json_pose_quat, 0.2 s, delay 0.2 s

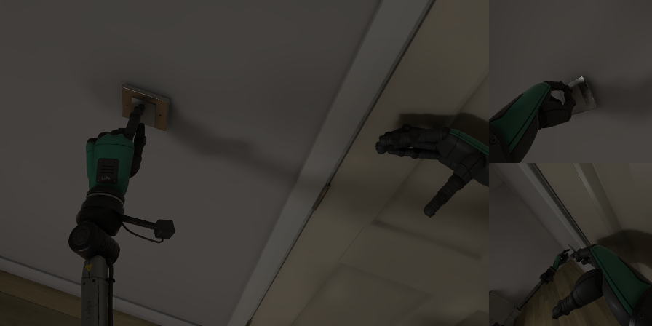R 427 52 1318, -23 93 -27, 97 25 3, 96, tips 15 -12 123, 21 106 124, 4 106 125, -13 107 122, -28 104 102. L 656 409 1116, 75 -32 -57, -60 0 -80, 0, tips 33 -78 95, 29 -105 123, 5 -40 64, -10 -38 59, -22 -37 55. Camera 86 465 1915, 52 -25 -82, -19 -97 17
{"right": {"position": [0.427, 0.052, 1.318], "rotation": [0.468, -0.480, -0.638, -0.379], "gripper": 0.096, "thumb": [0.015, -0.012, 0.123], "index": [0.021, 0.106, 0.124], "middle": [0.004, 0.106, 0.125], "ring": [-0.013, 0.107, 0.122], "little": [-0.028, 0.104, 0.102]}, "left": {"position": [0.656, 0.409, 1.116], "rotation": [0.206, -0.574, 0.675, -0.415], "gripper": 0.000, "thumb": [0.033, -0.078, 0.095], "index": [0.029, -0.105, 0.123], "middle": [0.005, -0.040, 0.064], "ring": [-0.010, -0.038, 0.059], "little": [-0.022, -0.037, 0.055]}}

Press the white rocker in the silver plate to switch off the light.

{"right": {"position": [0.432, 0.050, 1.316], "rotation": [0.469, -0.480, -0.637, -0.378]}, "left": {"position": [0.632, 0.419, 1.111], "rotation": [0.199, -0.578, 0.680, -0.404], "index": [0.029, -0.114, 0.120], "middle": [0.005, -0.041, 0.064], "ring": [-0.010, -0.037, 0.059]}}
